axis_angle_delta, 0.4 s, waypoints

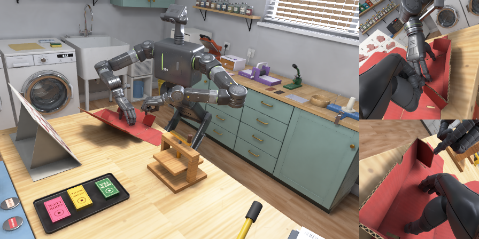R 458 -33 796, 11 1 -99, 2 100 1, 85, tips 15 -5 124, 21 96 125, 4 95 125, -12 97 122, -28 97 106. L 421 77 867, 12 -32 -94, -43 84 -34, 0, tips 21 -44 80, 17 -48 125, 6 -44 74, -10 -40 66, -22 -39 59. Base. Camera 1471 888 1522, -77 -44 -46, -53 84 10

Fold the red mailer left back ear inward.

right position: -0.1 -0.3 -1.5; rotation: 0.12 0.82 0.56 0.4; gripper: 7.0; thumb: 0.0 0.4 0.1; index: 0.1 0.0 0.0; middle: 0.0 0.0 0.0; ring: 0.0 0.0 0.0; little: 0.0 0.0 0.0
left position: 5.5 6.3 1.4; rotation: -0.41 0.49 0.77 23.5; thumb: 0.0 0.0 0.0; index: 0.0 0.0 0.0; middle: 0.0 0.0 0.0; ring: 0.0 0.0 0.0; little: 0.0 0.0 0.0
base: 0.0 0.0 0.0
